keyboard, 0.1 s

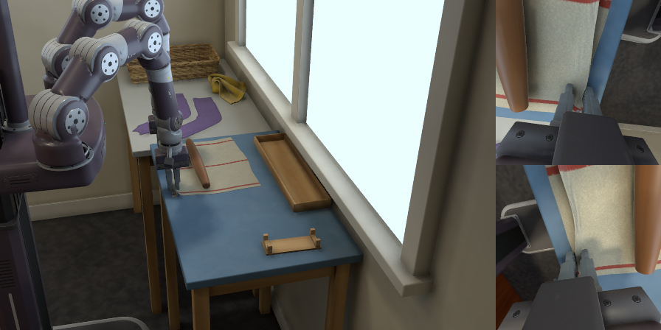R -216 975 1570, 1 100 1, 97 -1 23, 11. L -268 975 1798, 0 100 0, -98 -1 -22, 19. Base. Camera 989, 1 50 87, 100 -1 0

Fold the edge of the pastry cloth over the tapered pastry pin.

R> a3 x6 L> a3 s1 x10
